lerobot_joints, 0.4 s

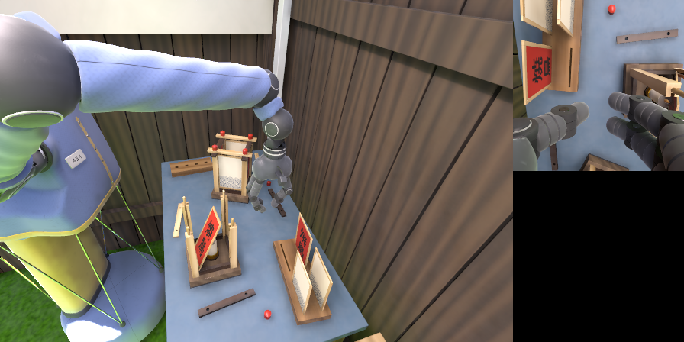R joints 133 27 -130 96 -70 36 -42, 801 -205 1081, -2 -1 -100, -97 -22 2, 20, tips 0 -22 177, 15 20 178, -15 20 178. Torso joints 591. Base. Camera 735 -776 1626, 4 80 -60, 100 -1 5
{"j1.pos": 133.1, "j2.pos": 26.9, "j3.pos": -130.2, "j4.pos": 95.9, "j5.pos": -70.2, "j6.pos": 35.9, "j7.pos": -41.6, "grip.pos": 13, "thumb_x.pos": 0.0, "thumb_y.pos": -22.1, "thumb_z.pos": 176.7, "index_x.pos": 15.2, "index_y.pos": 20.4, "index_z.pos": 178.4, "middle_x.pos": -15.2, "middle_y.pos": 20.4, "middle_z.pos": 177.9, "t1.pos": 590.6, "forward.pos": 0.0, "left.pos": 0.0, "turn_left.pos": 0.0}

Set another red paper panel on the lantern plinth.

{"j1.pos": 126.3, "j2.pos": 20.2, "j3.pos": -132.6, "j4.pos": 80.3, "j5.pos": -69.4, "j6.pos": 37.9, "j7.pos": -47.7, "grip.pos": 13, "thumb_x.pos": 0.0, "thumb_y.pos": -22.1, "thumb_z.pos": 176.7, "index_x.pos": 15.2, "index_y.pos": 20.5, "index_z.pos": 178.4, "middle_x.pos": -15.2, "middle_y.pos": 19.7, "middle_z.pos": 177.8, "t1.pos": 591.0, "forward.pos": 0.1, "left.pos": 0.1, "turn_left.pos": 0.0}
